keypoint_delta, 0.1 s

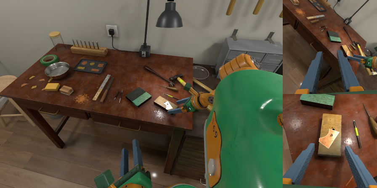R 152 611 486, -50 76 42, 65 1 76, 68. L -40 432 195, -10 42 90, 74 -58 35, 32. Camera 644, -2 73 69, 100 2 0

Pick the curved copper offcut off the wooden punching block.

R501511500 L500500500
